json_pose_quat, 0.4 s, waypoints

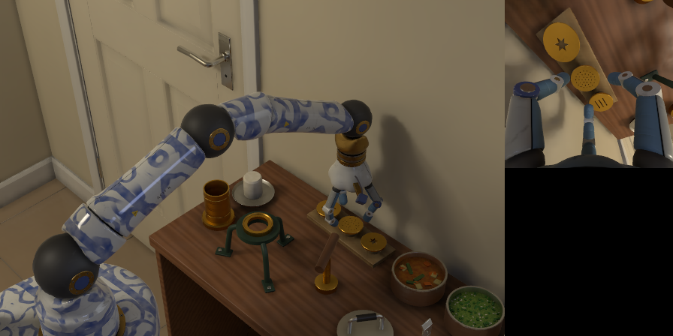R 653 -176 870, 0 0 -100, -35 94 0, 65, tips 0 -41 147, 35 20 147, -35 20 147. Base. Camera -466 -923 2117, 57 52 -64, 65 -76 -3
{"arm": {"position": [0.653, -0.176, 0.870], "rotation": [0.001, 0.178, -0.984, 0.000], "gripper": 0.065, "thumb": [0.000, -0.041, 0.147], "index": [0.035, 0.020, 0.147], "middle": [-0.035, 0.020, 0.147]}, "base": [0.000, 0.000, 0.000]}

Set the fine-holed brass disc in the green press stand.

{"arm": {"position": [0.656, -0.181, 0.836], "index": [0.036, 0.020, 0.147], "middle": [-0.036, 0.020, 0.147]}}
